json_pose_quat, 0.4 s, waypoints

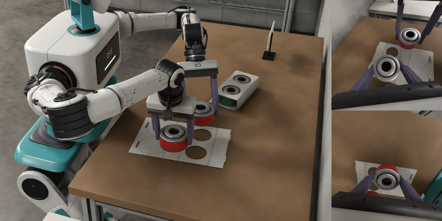R 389 -143 82, 1 25 -97, -100 1 -1, 86. L 445 0 83, 23 -53 -82, -92 -39 -1, 86. Base. Camera 603 -1158 872, -19 81 -56, 97 23 1
{"right": {"position": [0.389, -0.143, 0.082], "rotation": [0.093, -0.696, 0.706, 0.088], "gripper": 0.086}, "left": {"position": [0.445, 0.000, 0.083], "rotation": [0.165, 0.794, -0.527, 0.254], "gripper": 0.086}, "base": [0.000, 0.000, 0.000]}

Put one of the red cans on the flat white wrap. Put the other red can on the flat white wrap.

{"right": {"position": [0.328, -0.108, 0.079], "rotation": [0.092, -0.697, 0.705, 0.092], "gripper": 0.070}, "left": {"position": [0.346, -0.006, 0.084], "rotation": [0.203, 0.704, -0.643, 0.223], "gripper": 0.070}}
